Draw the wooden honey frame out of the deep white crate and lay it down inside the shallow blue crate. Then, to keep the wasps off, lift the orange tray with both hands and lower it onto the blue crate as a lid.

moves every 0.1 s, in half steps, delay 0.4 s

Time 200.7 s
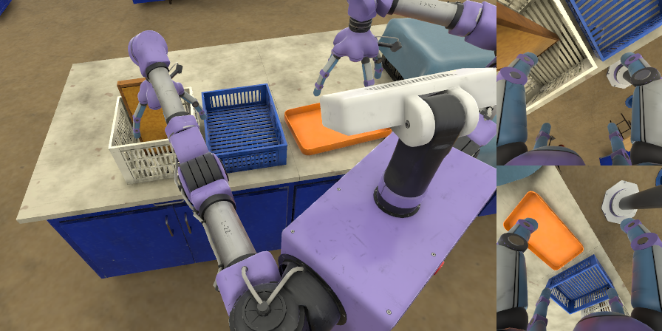C548 R572663475500600500406500465196t500390679i609500679m500609679r391500679 L427682456500600500594500535196t500610679i610500679m500390679r390500679

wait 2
R497502500
R493506499500498503500
R489508497499496504500
R483512497497494506500
R477514494499492507500
R473518493497490511500
R467522493496490513500
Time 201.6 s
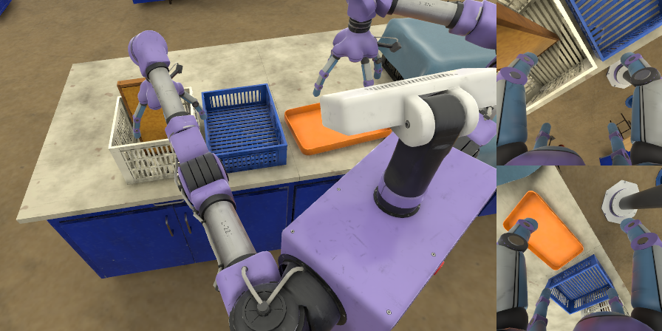C548 R571663475499600500407499464196t500390679i609500679m500609679r391500679 L427682456500600500594500535196t500610679i610500679m500390679r390500679

R463524489496490513500
R458522483496488516500
R453524485494488520500
R448526482493488521500
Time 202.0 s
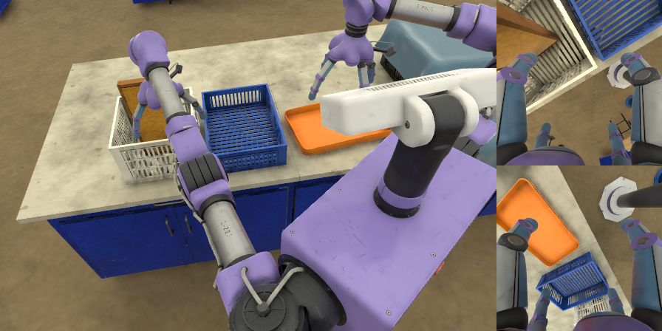C548 R566667474493600497409492458196t500390679i609500679m500609679r391500679 L427682456500600500594500535196t500610679i610500679m500390679r390500679

R442526476493490524500
R439524473492490525500
R435522472492490528500
R431518468490492530500
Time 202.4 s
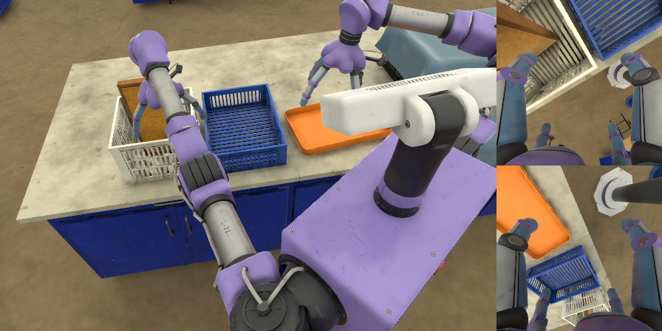C548 R557672470482598493415480451196t500390679i609500679m500609679r391500679 L428682456500600500594500535196t500610679i610500679m500390679r390500679

R429514463489494531500
R428510465487496533500
R428506462485498535500
R429500463483500537500
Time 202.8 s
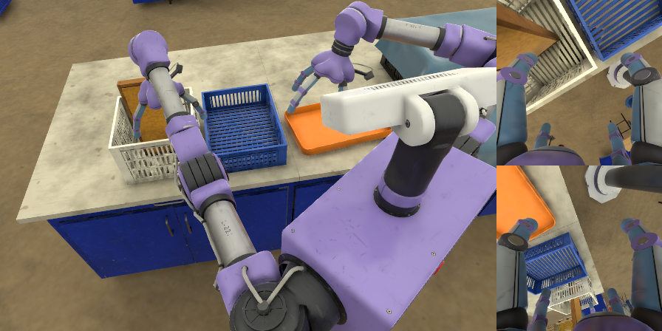C548 R543677464465592485424462447196t500390679i609500679m500609679r391500679 L427682456500600500594500535196t500610679i610500679m500390679r390500679

R432494466483504537500
R432488469483508537500
R433484473482510538500
R438480478479512538500
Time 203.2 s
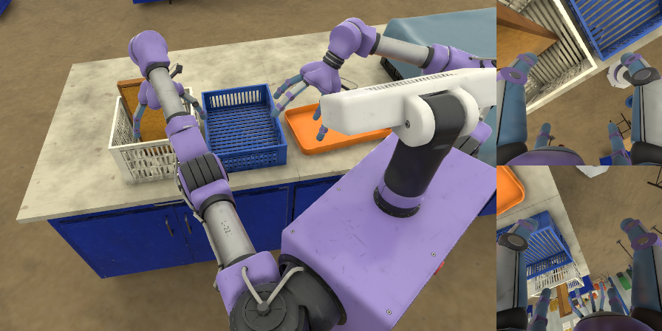C548 R528679455445579475437440450196t500390679i609500679m500609679r391500679 L427682456500600500594500535196t500610679i610500679m500390679r390500679

R442476485479516535500
R449474492479520535500
R455474500477522534500
R462476507477524531500
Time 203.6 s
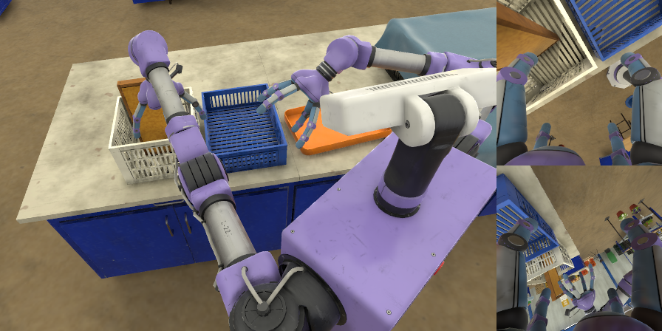C548 R513675449425559469453420462196t500390679i609500679m500609679r391500679 L427682456500600500594500535196t500610679i610500679m500390679r390500679

R468476513476526530500
R473480521476528527500
R480486525476528524500
R486490531477528520500
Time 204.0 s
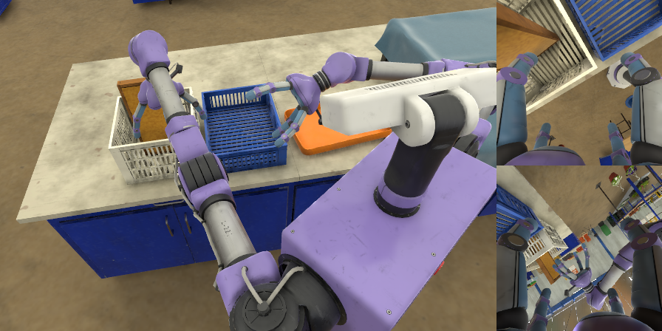C548 R503669447410534473470406481196t500390679i609500679m500610679r391500679 L427682456500600500594500535196t500610679i610500679m500390679r390500679

R492496534477530517500
R497500537479530516500
R501504538479530513500
R507510538479530510500
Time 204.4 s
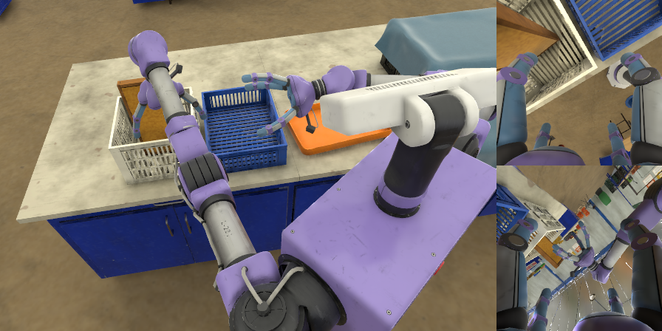C548 R497664452402513488487401502196t500390679i609500679m500610679r391500679 L427682456500600500594500535196t500610679i610500679m500390679r390500679

R510514535480528509500
R513518535482526507500
R514520534483524506500
R516522530484524504500
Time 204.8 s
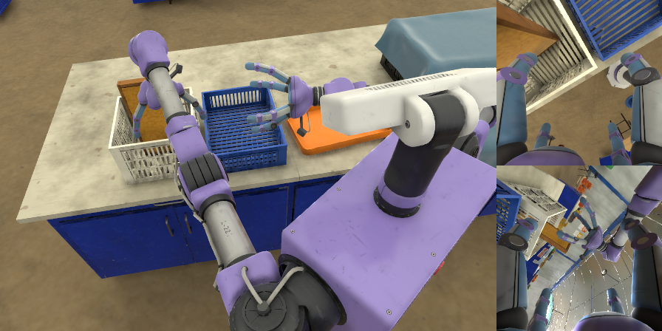C548 R497664461400502508499402520196t500390679i609500679m500610679r391500679 L427682456500600500594500535196t500610679i610500679m500390679r390500679

R516524527484522501500
R516524524486520500500
R516522521487518501500
R516520518490516501500
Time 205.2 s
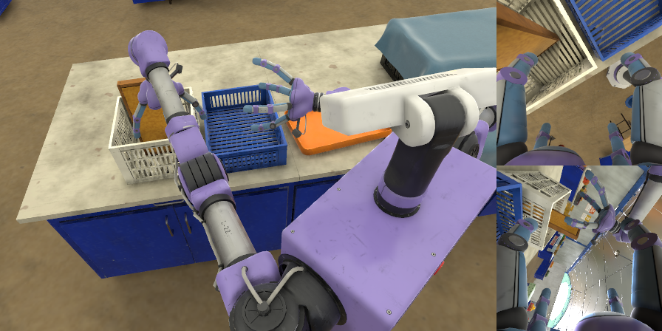C548 R500667469403500526509406532196t500390679i609500679m500610679r391500679 L427682456500600500594500535196t500610679i610500679m500390679r390500679

R514518514492512500500
R511516511493510499500
R509512508494508497500
R506508506496506499500
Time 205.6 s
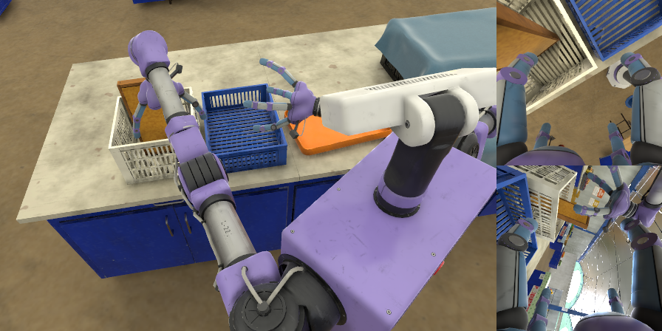C548 R503672474408502539515409539196t500390679i609500679m500610679r391500679 L427682456500600500594500535196t500610679i610500679m500390679r390500679

R503504503
hold
hold
R500500503500502500500t500501500i499500500m500499500r501500500 Lt500499500i499500500m500501500r501500500
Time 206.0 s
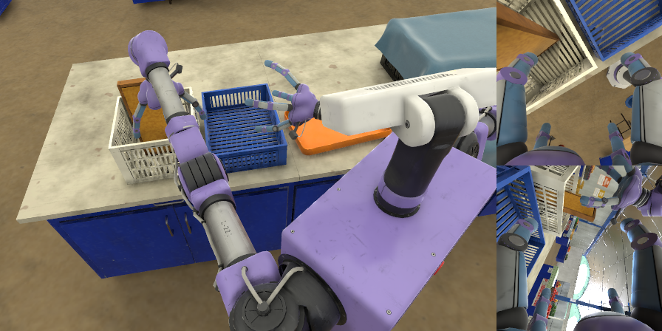C548 R505675477411505545517411543196t500390679i609500679m500610679r391500679 L427682456500600500594500535196t500610679i610500679m500390679r390500679

R500498511497504500500t500505500i495500500m500495500r505500500 L492502497503500497500t500497501i495500502m500505502r505500502
R497494520494506503500t500511500i490500500m500490500r510500500 L480506494506500494500t500489503i484500505m500516505r516500505
R490490524492504503500t500507502i490500503m500490503r510500503 L462512487513502490500t500496501i494500502m500506502r506500502
R484486524489504506500t500501500i498500500m500498500r502500500 L450514482518504487500t500501499i503500498m500497498r497500498
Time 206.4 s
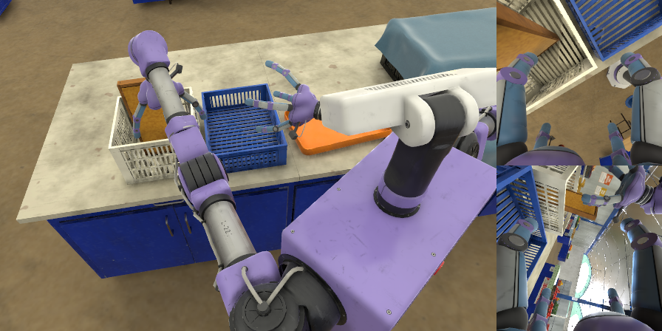C548 R506676477411505546517411543196t500390679i609500679m500609679r391500679 L427682456500600500594500535196t500610679i610500679m500390679r390500679

R476482524489504506500t500507499i498500499m500498499r502500499 L436518473523504483500t500501498i504500497m500496497r496500497
R469480523487502507500i493500498m500493498r507500498 L429522469527504482500t500498499
R459476518487498507500t500509499i491500499m500491499r509500499 L425524462527504482500t500495499i498500499m500502499r502500499
R452474514486494509500t500506500i495500500m500495500r505500500 L426524455528504483500i497500499m500503499r503500499
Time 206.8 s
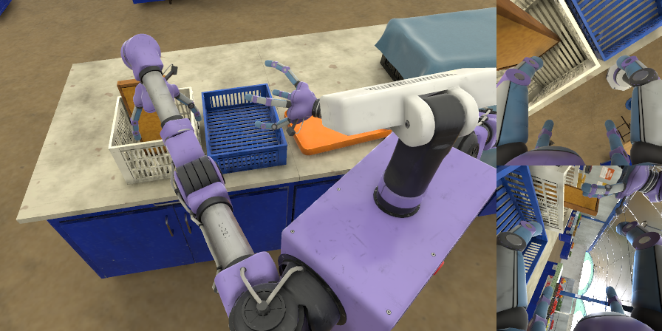C548 R505674481413506549520414546181t500399680i600500680m500600680r400500680 L422684455505600507594493534184t500603681i600500682m500400682r400500682

R442472507486492509500t500505502i489500502m500489502r511500502 L431522451527504484500t500496500i496500500m500504500r504500500
R436472502489490506500t500504500i495500500m500495500r505500500 L440524449524504484500t500497500i496500500m500504500r504500500
R429474497490490504500t500506499i494500499m500494499r506500499 L446524449523504486500t500498501i494500501m500506501r506500501
R426478497489490500500t500507499i491500499m500491499r509500499 L452530444521506484500t500501500i498500500m500501500r502500500
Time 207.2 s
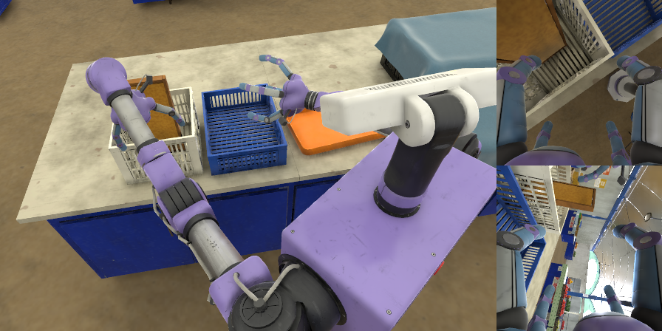C548 R497670486413506548525420554164t500408679i592500679m500592679r408500679 L408688448518595524593476528183t500601679i602500679m500398679r398500679

R421484497490492496500t500507500i496500500m500496500r504500500 L456536436521508484500t500498500i497500500m500503500r503500500
R414492502489492492500t500507500i489500500m500488500r512500500 L463546432523510483500t500497499i497500499m500503499r503500499
R405498502487492487500t500507500i495500500m500495500r505500500 L473554425523512480500t500496500i497500500
R400500504487492484500t500507500i489500500m500489500r511500500 L484562422524514479500t500497500i496500500m500504500r504500500
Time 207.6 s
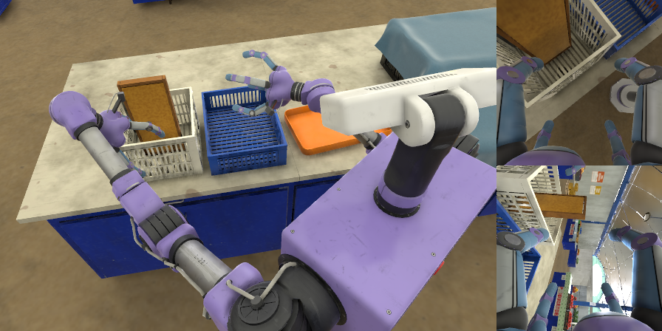C548 R486665486409506542524425562152t500414679i585500679m500585679r415500679 L397692439527588538591463520175t500597679i598500679m500403679r403500679

R398498506491490483500t500507500i495500500m500495500r505500500 L496568425525516480500t500497500i496500500m500504500r504500500
R401494509493488484500t500509500i488500500m500488500r512500500 L508572429523518483500t500497500i496500500m500505500r505500500
R401488512496486487500t500511500i489500500m500489500r511500500 L520574435521518484500t500497500i496500500m500505500r504500500
R402484513499486487500t500512500i488500500m500488500r512500500 L528578441520516486500t500497500i495500500m500505500r505500500
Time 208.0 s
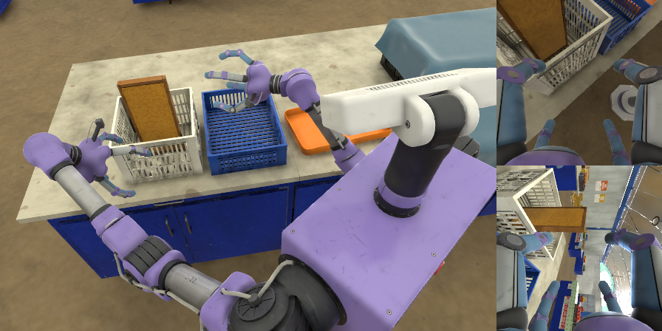C548 R464663486407516533514430570131t500424679i575500679m500575679r425500679 L389702423543575550586448504168t500594679i593500679m500407679r407500679

R404482517499486484500t500505500i492500499m500492499r508500499 L535580445518516487500t500497500m500504500r505500500
R407486520496488482500t500514497i479500495m500479495r521500495 L541580448516516487500t500496500i495500500m500505500r505500500
R415488517497492480500t500503499i496500499m500496499r505500499 L547578450513514490500t500496500i495500500m500504500r504500500
R431492513499494482500t500500501i504500501m500504501r496500501 L549578453510512490500t500491500i495500500m500505500r505500500
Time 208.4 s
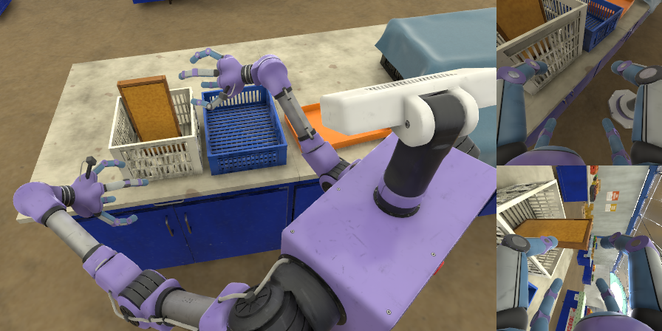C548 R445662488406525524501432574110t500434679i564500679m500564679r436500679 L392715411556562555579441487160t500591679i589500679m500412679r412500679

R455494509499498484500 L551576455508510489500t500496500i495500500m500504500
R476500507499500490500i505500501 L554574457506508489500t500497500i495500500m500505500r505500500
L556572457504508490500t500498500i496500500
R500500503 L558572456504508490500t500497500i495500500m500505500r505500500
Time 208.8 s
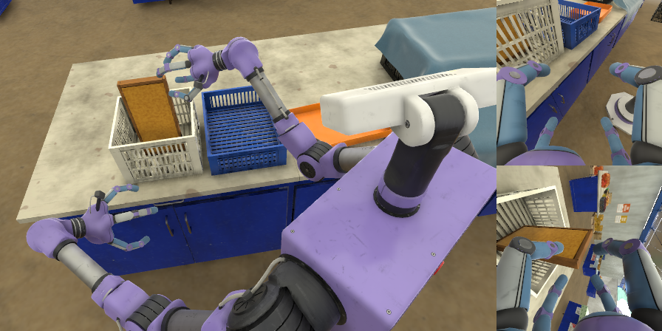C548 R425659490408537514485435574081t500447677i548500676m500548676r453500676 L400731399566551555572437471150t500586679i583500679m500417679r417500679

L561572456503508489500t500496500m500504500r504500500
L561566456500506489500t500496500i495500500m500505500r505500500
L556558460499504490500t500496500m500504500
L545548466500504492500t500496500i495500500m500505500r505500500
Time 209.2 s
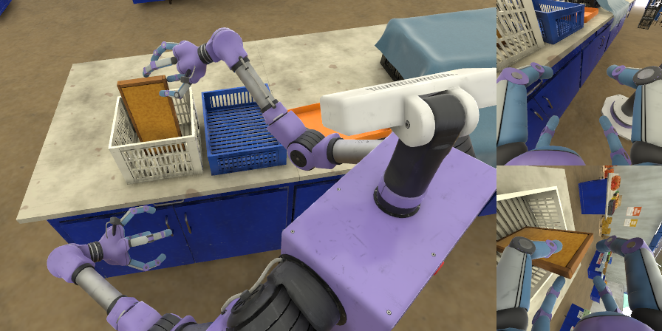C548 R419659491411544512479437574094t500443679i557500679m500557679r443500679 L414749389574542553564433463138t500580679i577500679m500423679r423500679

L530532476t500495500i496500500m500504500r504500500
L516518487500502497500t500495500
L507506496t500499500
Lt500493500i488500499m500512499r512500499
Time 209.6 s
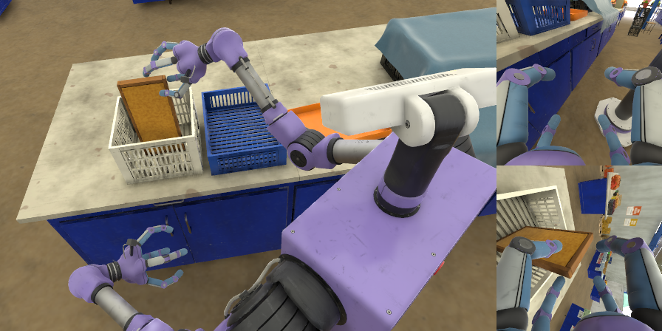C548 R419659491411544513479437575094t500443679i557500679m500557679r443500679 L426762380579536550558429460128t500575679i572500679m500428679r428500679

L500500500t500498500i499500500m500501500r501500500
Li502500500
R497504503t500503499i498500500m500498500r502500500
R492508509t500508498i490500498m500490498r510500498
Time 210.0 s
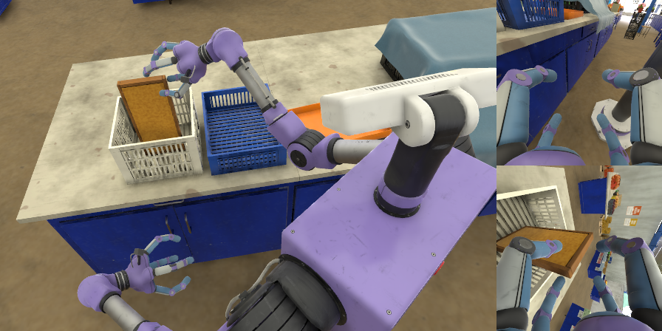C548 R419659491411544513479437575094t500443679i557500679m500557679r443500679 L429765377580534550556428459120t500571679i569500679m500431679r431500679

R482516513t500503500i497500500m500497500r503500500
R468524516t500503499i495500499m500495499r506500499 Lm500499500r499500500
R456534513t500504499i495500499m500495499r507500499
R455540506t500506499i493500499m500493499r508500499
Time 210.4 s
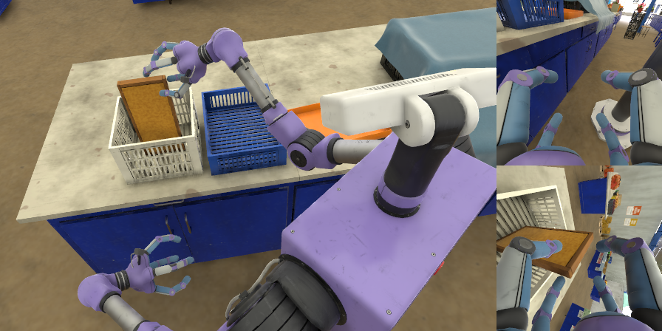C548 R418659492411544513479437575092t500445679i556500678m500556679r444500679 L429765377580534549556428459117t500568679i568500679m500433679r432500679

R456542499t500500501i500500501m500500501r500500501
R455538494t500504500i492500499m500492499r508500499
R462532493t500500501i501500501m500501501r499500501
R475524494t500506499i492500498m500492498r509500498
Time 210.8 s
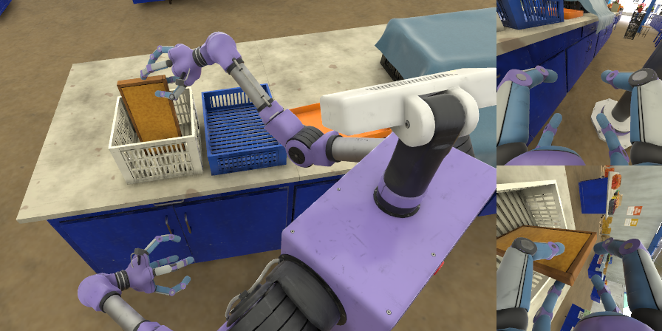C548 R411665494411544512479437575078t500451677i548500677m500548677r452500677 L429765377580534549556428459117t500568679i568500679m500432679r432500679

R486514497t500499501i503500502m500503502r496500502
hold
hold
R500500500r498500500
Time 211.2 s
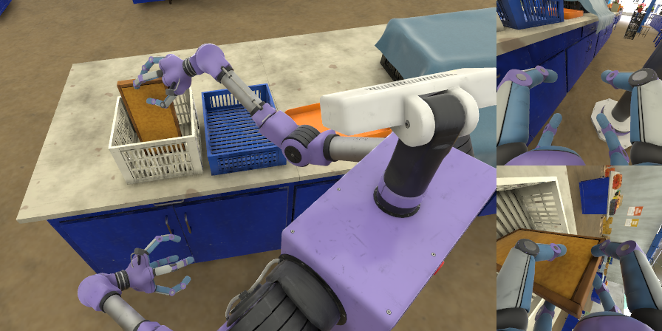C548 R403673494411544512479437575071t500453678i544500677m500544677r456500678 L429765377580534549556428459117t500568679i568500679m500432679r432500679

Rt500504500i495500500m500495500r506500500
Rr506500500
Rt500505500i494500500m500494500
Rt500504500i495500500m500494500r506500500
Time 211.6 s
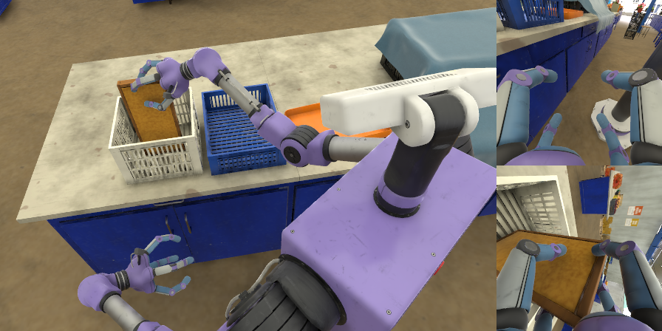C548 R402674493411544513479437574074t500453679i546500679m500546679r453500679 L429765377580534549556428459117t500568679i568500679m500432679r432500679

Rt500504500i495500500m500494500r506500500
Rt500504500i494500500m500494500r506500500
Rt500504500i494500500m500494500r506500500
Rt500504500i494500500m500494500r506500500
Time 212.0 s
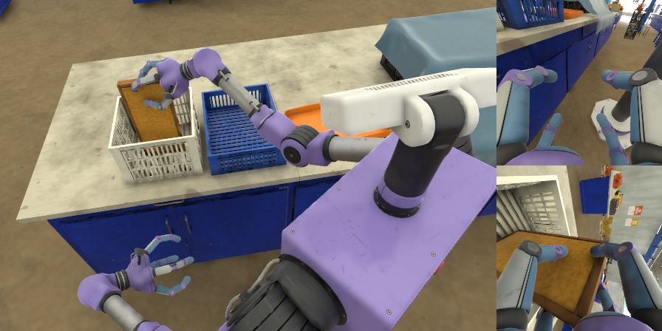C548 R401674493411544513479437575063t500458679i541500679m500541679r459500679 L429765377580534549556428459117t500568679i568500679m500432679r432500679

Rt500504501i494500500m500494500r506500500
Rt500504500i500500499m500494499r501500499
Rt500505500m500494500
Rt500506500m500494500
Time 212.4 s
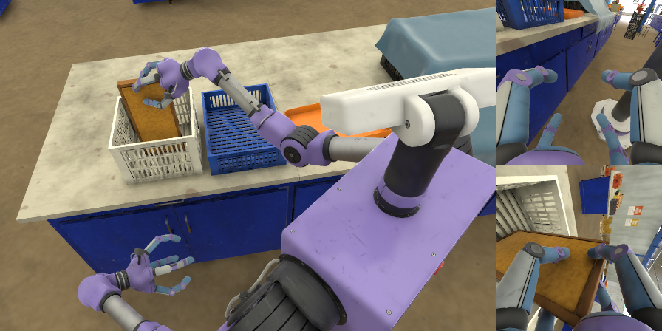C548 R401674493411544513479437575051t500463679i534500679m500534679r466500679 L429765377580534549556428459117t500568679i568500679m500432679r432500679

Rt500505500i500501500m500495500
Rt500505500i500501500m500494500
Rt500505500m500499499r500499500
Rt500505500
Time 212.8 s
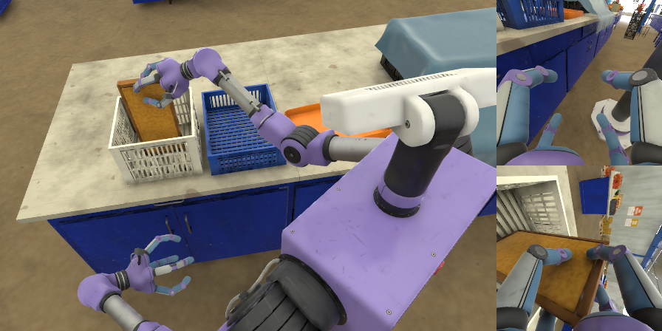C548 R401674493411544512479437574038t500469679i534499679m500527679r467501679 L429765377580534549556428459117t500568679i568500679m500432679r432500679

Rt500509495i487501494m501485492r513499494
Rt500517489i473500486m501470483r527500486
Rt500518488i473501486m501469481r528499485
Rt500520488i476505487m503468479r525496486
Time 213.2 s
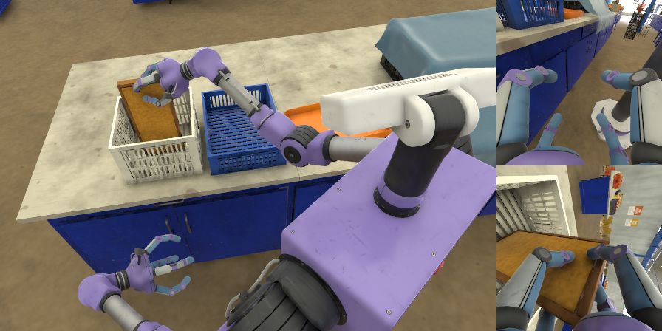C548 R401674493411544513479437574031t500475680i534500679m499525679r467501679 L429765377580534549556428459117t500568679i568500679m500432679r432500679

Rt500522487i483509491m507470480r519492490
Rt500525485i480510489m508468478r520491489
Rt500526483i478510487m509466476r522490487
Rt500524485i481511489m510468479r520489489
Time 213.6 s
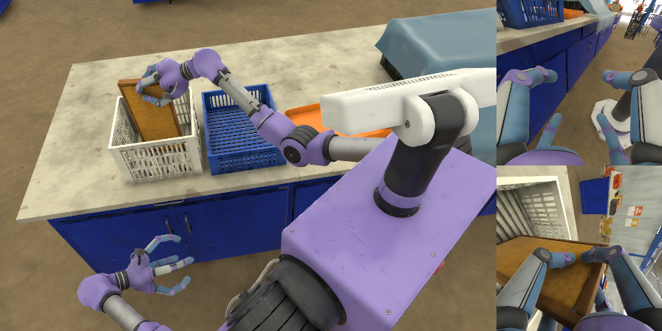C548 R401674493411544512479437575022t500476678i522494673m494518676r479506673 L429765377580534549556428459117t500568679i568500679m500432679r432500679

Rt500519489i489512494m511475485r512488494
R500494500i489513494m511476485r511487494
R499486499i489514495m512476485r511486494
R497466500t499522486i486515492m512472482r515486491
R499436499t499525484i482515489m512469479r519486489
R501406499t499528482i479515487m513467476r523487486
R504390499t499528481i479516487m515468476r523486486
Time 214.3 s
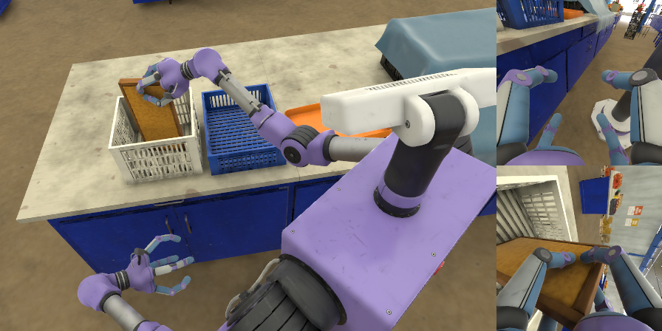C548 R402674494411544513479437575022t500476678i522494674m494518677r479505674 L429765377580534549556428459117t500568679i568500679m500432679r432500679

R503386500t499528481
R503382500t499528482i480517487m516468476r522485486
R501382499t499527482r522484486
R501380499t499527482i480518486m517468476
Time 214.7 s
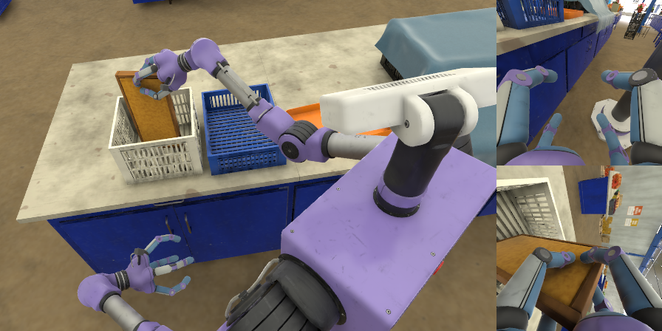C548 R401661493411544513479437575021t500476678i521494674m493516676r478503674 L429765377580534549556428459117t500568679i568500679m500432679r432500679

R508386503t498527482m518468476r522483486
R520398514500502500500t498527482i480519486r522482486
R535414530500504500500t498528481i480520486
R554430545500506500500t498528481m519468475r521481486
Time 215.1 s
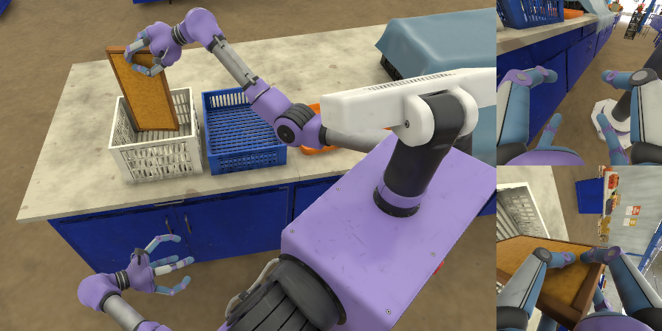C548 R401638494411544513479437575021t500476678i521494674m493516676r478503674 L429765377580534549556428459117t500568679i568500679m500432679r432500679

R568444556500508500500t498528481m520468475
R579452562500508500500t498528481i480521486r521480486
R585460562500506500500t498528481m521468475
R588464559501504499500t498528481i480522486r521479486
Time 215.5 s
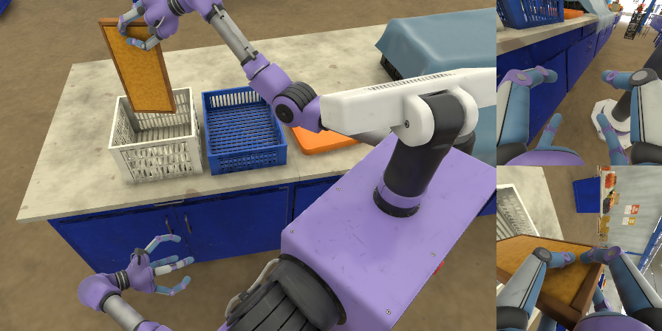C548 R406618498412544514480437575021t500476678i521495674m493516676r478503674 L429765377580534549556428459117t500568679i568500679m500432679r432500679

R589470555t498529481i480523486m522468475
R591476551501498501500t497529480
R593488548501492501500t497529480i480524486m523468475
R596502542500486500500t497529480
